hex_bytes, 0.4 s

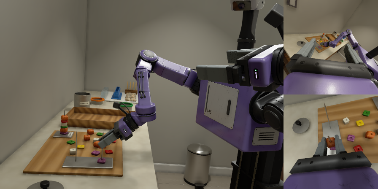R -123 379 929, -76 64 -8, -10 -1 99, 28. L 164 22 527, -59 9 80, 74 -33 59, 94. Base. Camera 481, 2 19 98, 100 -8 0

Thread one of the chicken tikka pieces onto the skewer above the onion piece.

6A67FD921800800800BB9800800800800800800000800800800
